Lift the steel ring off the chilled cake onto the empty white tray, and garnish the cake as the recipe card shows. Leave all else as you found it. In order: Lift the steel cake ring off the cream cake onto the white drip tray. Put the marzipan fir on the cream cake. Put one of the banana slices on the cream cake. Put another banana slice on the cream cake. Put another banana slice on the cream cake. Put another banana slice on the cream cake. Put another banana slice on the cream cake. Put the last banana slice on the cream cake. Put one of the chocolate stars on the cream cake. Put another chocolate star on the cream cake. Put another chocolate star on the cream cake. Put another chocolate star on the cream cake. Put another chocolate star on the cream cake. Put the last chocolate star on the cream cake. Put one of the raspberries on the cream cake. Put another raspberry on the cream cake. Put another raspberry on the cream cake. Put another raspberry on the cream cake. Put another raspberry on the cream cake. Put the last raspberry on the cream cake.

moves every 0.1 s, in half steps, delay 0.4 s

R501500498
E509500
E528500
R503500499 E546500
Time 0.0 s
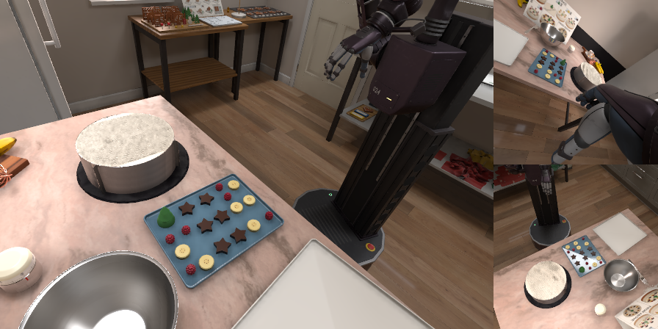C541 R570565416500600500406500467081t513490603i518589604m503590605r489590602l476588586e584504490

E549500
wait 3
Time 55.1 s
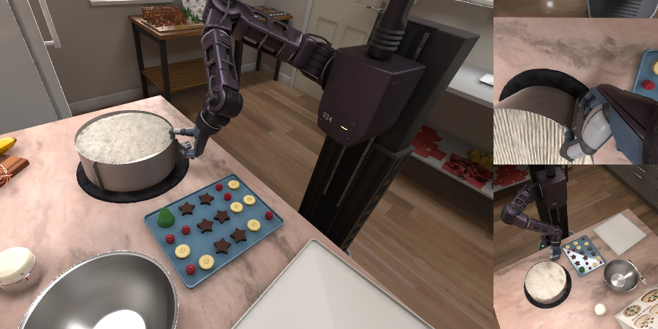C541 R459615390406534500534594500026t514513590i513567591m505537558r492535551l482534546e485543443

R499492499500500480500
R499496499500500486500
R501498499501500493500l500499501
hold
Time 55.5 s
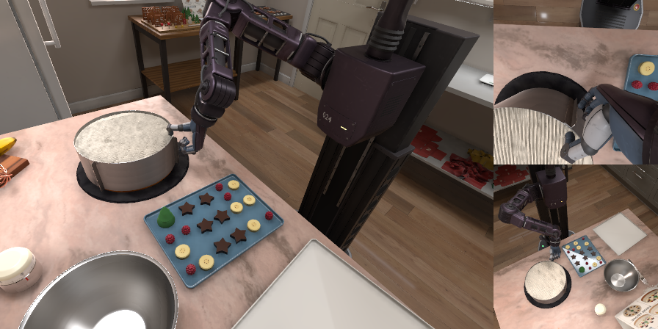C541 R459612390411546500546589500029t513511591i513568592m505536562r492534555l482534549e486542446

hold
R503500500500500500500
hold
R503502500
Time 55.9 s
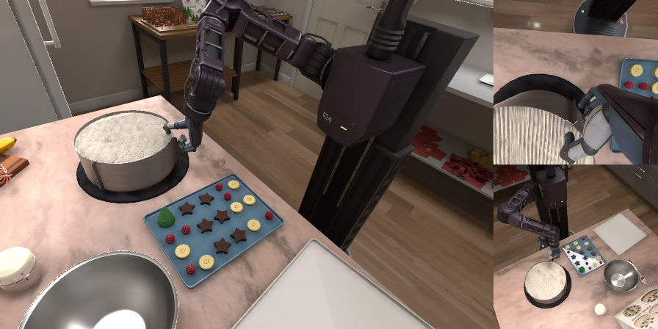C541 R459611390417555500555583500029t513511591i513568592m505536562r492534555l482533549e485542448

R501512499500500503500
R500520500
R501520499499498507500
R503514500499498510500
R503510500500500514500
R503506500502500516500
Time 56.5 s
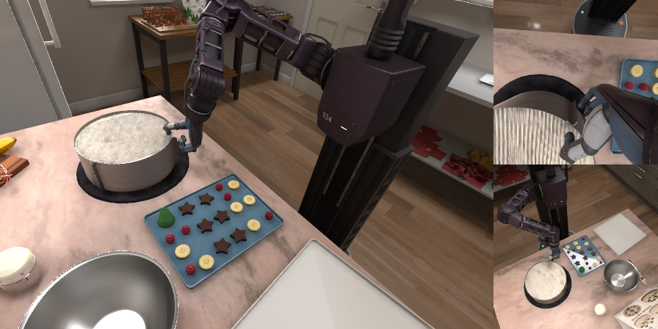C541 R459612390417555500555583500029t513511591i513568592m505536562r492534555l482533550e485543448

R503504500500500514500
R503502500499500513500t501505500i501495500e503494489
R503500500500500511500
R504498499502500510500t500502500i500495500
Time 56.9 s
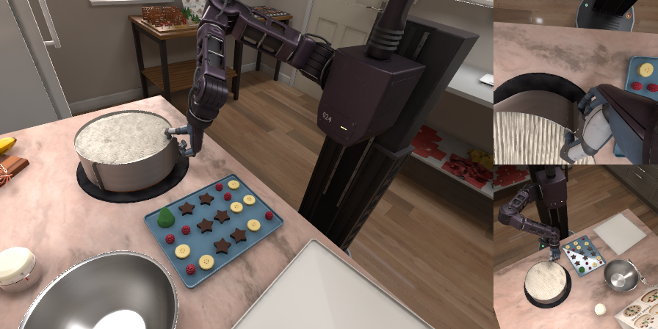C541 R459616390413550499550587500029t513511591i513568592m505536562r492534555l482533550e485544446

R501498499500500508500t499500499i500495500
R501496499500500508500
R501496499500500508500
R501494499499500510500t500501499
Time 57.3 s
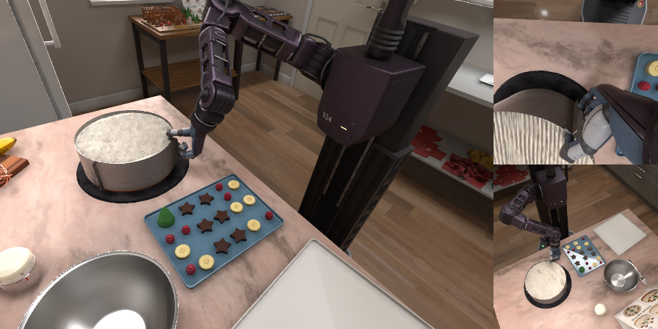C541 R459616390409542499542591500028t513511591i513567592m505536562r492534555l482533550e485543444

R501494499500500511500
Ri500499501
R501494499t500504498i501497500m500500499r500500499l500500499
Rm500500497r500500498l501500498
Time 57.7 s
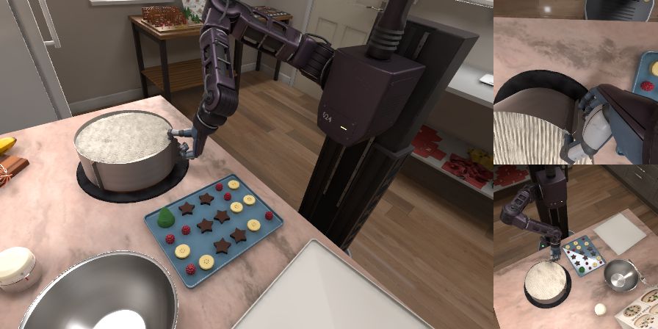C541 R459616390408538499538592500030t513510592i513567591m505536562r492534555l482533550e485543443

R500500500500500503500i500496500
Rm500500497r500500498l500500498
Rl500500499
R500494500500500497500
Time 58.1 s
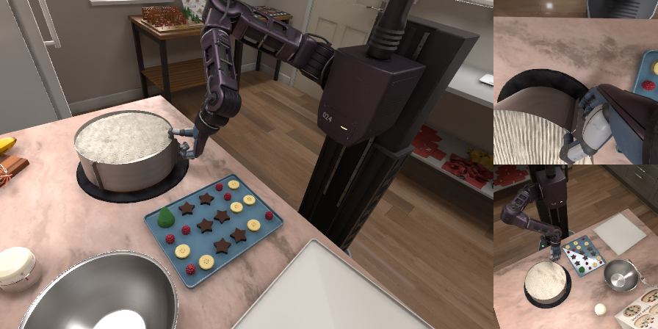C541 R459615390406535499535594500030t513510591i513569591m505536562r492533555l482533550e485543443

R501488499500500492500t499500500i500499500m500500502r500500501l500500501
R501484499500500486500t499499500i500501500m500500504r500500502l500500502
R503486500500500480500t500498500
R501488499501500476500
